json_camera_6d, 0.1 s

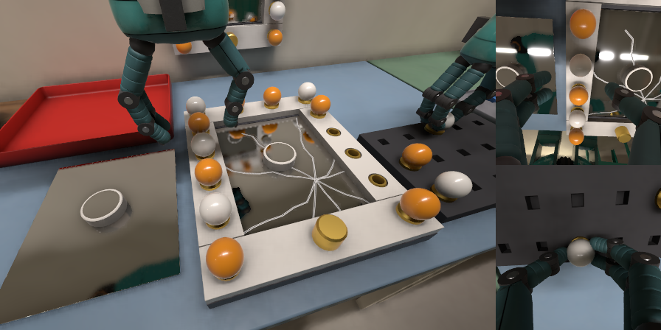R 330 -80 350, -2 71 71, -96 17 -21, 24, tips 0 -20 144, 12 21 146, -12 21 146. L -61 -52 249, 0 70 72, 97 -19 18, 64, tips 0 41 146, 12 -40 147, -12 -40 147. Base. Head -9 46. Camera 242, 0 -70 -72
{"right": {"position": [0.330, -0.080, 0.350], "rotation": [0.270, 0.684, -0.677, -0.963, 0.174, -0.208], "gripper": 0.024, "thumb": [0.000, -0.020, 0.144], "index": [0.012, 0.021, 0.146], "middle": [-0.012, 0.021, 0.146]}, "left": {"position": [-0.061, -0.052, 0.249], "rotation": [-0.261, -0.690, 0.675, 0.965, -0.187, 0.183], "gripper": 0.064, "thumb": [0.000, 0.041, 0.146], "index": [0.012, -0.040, 0.147], "middle": [-0.012, -0.040, 0.147]}, "base": [0.000, 0.000, 0.000], "head": [-0.160, 0.799]}

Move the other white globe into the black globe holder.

{"right": {"position": [0.330, -0.078, 0.352], "rotation": [0.270, 0.684, -0.678, -0.963, 0.173, -0.208], "gripper": 0.023, "thumb": [0.000, -0.021, 0.144], "index": [0.012, 0.022, 0.146], "middle": [-0.012, 0.022, 0.146]}, "left": {"position": [-0.061, -0.052, 0.249], "rotation": [-0.261, -0.690, 0.675, 0.965, -0.187, 0.183], "gripper": 0.064, "thumb": [0.000, 0.041, 0.146], "index": [0.012, -0.040, 0.147], "middle": [-0.012, -0.040, 0.147]}, "base": [0.000, 0.000, 0.000], "head": [-0.160, 0.798]}
